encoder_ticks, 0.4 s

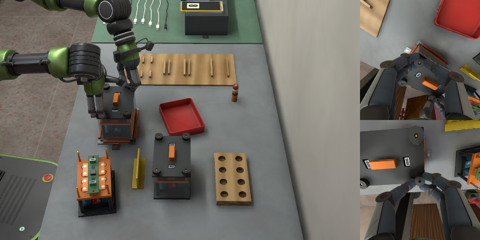R joints -1 19 80 40 -104 88, 573 -144 117, 0 -1 -100, 21 -98 1, 8, tips 0 -16 144, 12 13 147, -12 5 145. L joints -20 24 73 21 -63 146, 629 -11 117, -1 1 -100, 64 -76 -2, 9, tips 0 15 143, 12 -10 145, -12 -13 146. Torso joints 783. Base. Camera 983 -1060 1004, -14 71 -69, 98 19 0
2034,2267,2961,2504,865,3047,8,0,-16,144,12,13,147,-12,5,145,1823,2325,2875,2282,1329,3710,9,0,15,143,12,-10,145,-12,-13,146,783,0,0,2048

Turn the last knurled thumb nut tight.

2005,2159,3111,2341,1225,3627,0,0,-4,139,12,-4,140,-12,-1,143,1861,2463,2648,2498,997,3023,0,0,-1,136,12,6,139,-12,4,138,783,0,0,2048
